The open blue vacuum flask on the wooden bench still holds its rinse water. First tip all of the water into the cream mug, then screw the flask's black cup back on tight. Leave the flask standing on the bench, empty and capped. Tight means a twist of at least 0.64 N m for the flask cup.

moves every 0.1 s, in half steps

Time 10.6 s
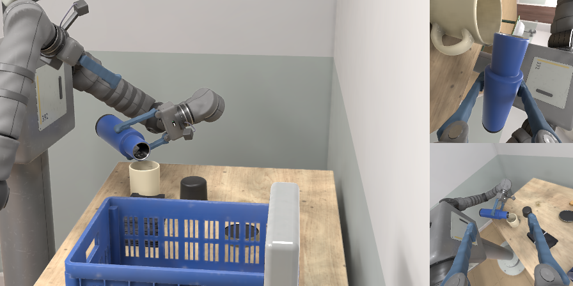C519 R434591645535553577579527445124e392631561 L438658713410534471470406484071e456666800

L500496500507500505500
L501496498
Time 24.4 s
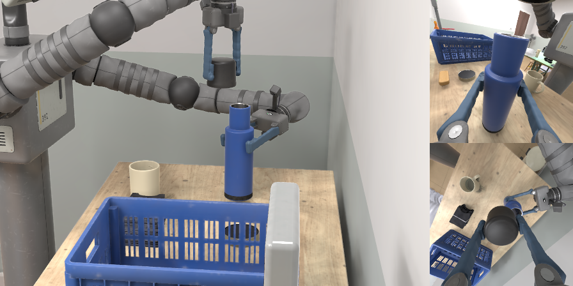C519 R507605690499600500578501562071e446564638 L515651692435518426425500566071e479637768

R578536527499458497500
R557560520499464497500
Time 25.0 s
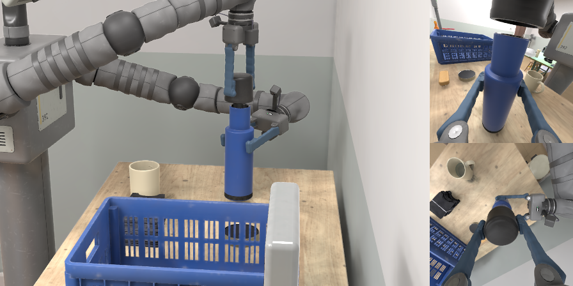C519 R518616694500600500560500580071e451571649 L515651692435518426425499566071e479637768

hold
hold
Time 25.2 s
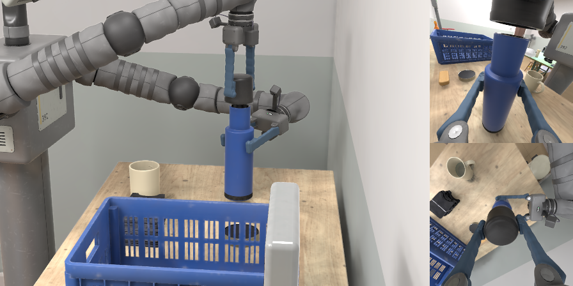C519 R518616694500600500559500580071e451571649 L515651692435518426425500566071e479637768

hold
hold
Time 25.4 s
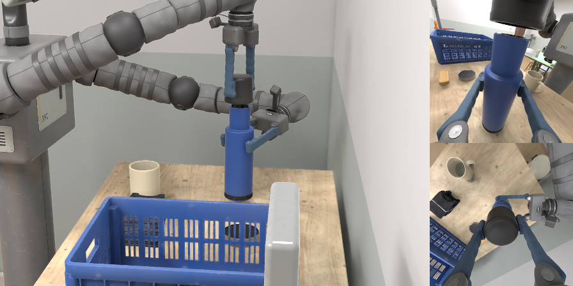C519 R518616694500600500559500580071e451571649 L515651692435518426425500566071e479637768

hold
hold
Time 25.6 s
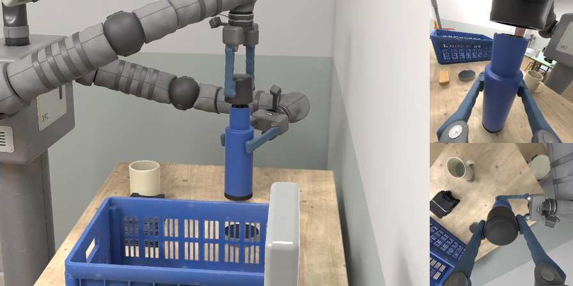C519 R518616694500600500559500580071e451571649 L515651692435518426425500566071e479637768

hold
R503508499
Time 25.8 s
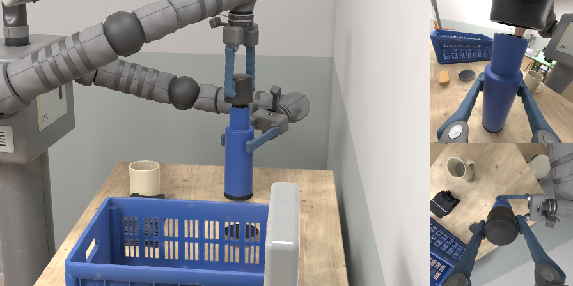C519 R518616694500600500560500580071e451571649 L515651692435518426425500566071e479637768

R506516499501500498500
R506524499501496498500
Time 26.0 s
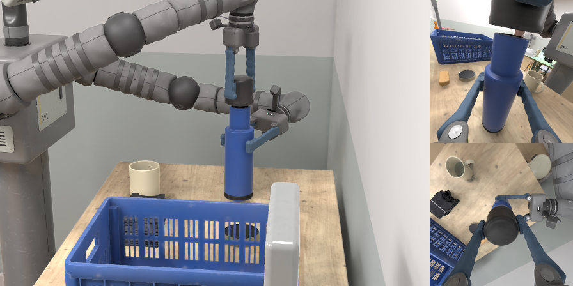C519 R518618694500600500560500580071e451572649 L515651692435518426425500566071e479637768

R503526499501492498500
R500534500502486501500
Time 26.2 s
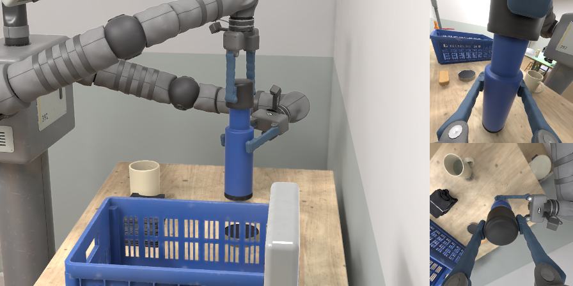C519 R519620694500600500557499582071e452573648 L515651692435518426425500566071e479637768

R500542500500480500500
R500550500500474500500e512532479
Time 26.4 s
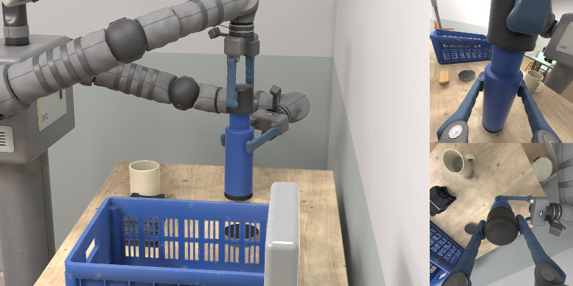C519 R519624694500600501552499585071e452575646 L515651692435518426425500566071e479637768

R502552501500472500500
R502546501500476500500
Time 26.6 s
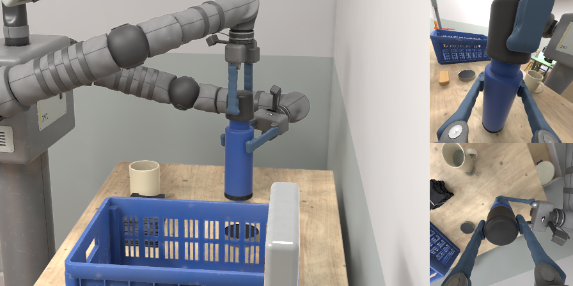C519 R519628694500600501545499589071e453578644 L516651692435518426425499566071e479637768

R500536500500480500500
R500524500500486500500
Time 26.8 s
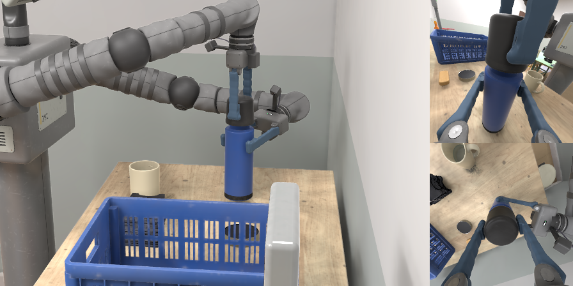C519 R519631695500600500540500592071e454579643 L515651692435518426425500566071e479637768

R500518500500490500500
hold
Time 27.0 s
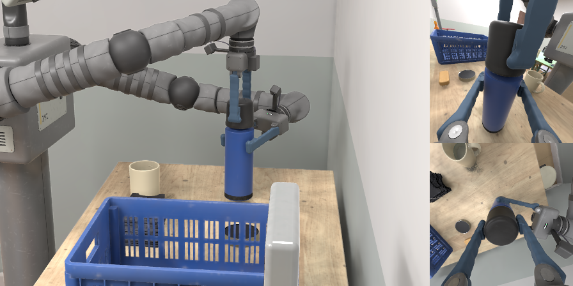C519 R519633694500600501537499593071e454580643 L516651692435518426425500566071e479637768

hold
hold
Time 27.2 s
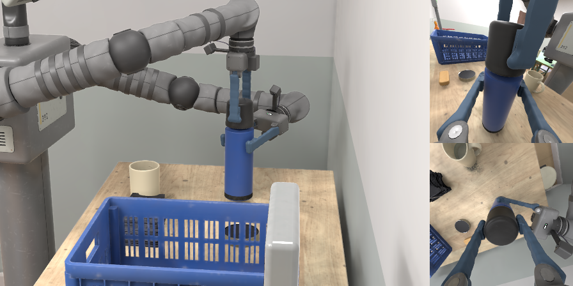C519 R519633695500600500537500593071e454580643 L515651692435517426425500566071e479637768

hold
hold
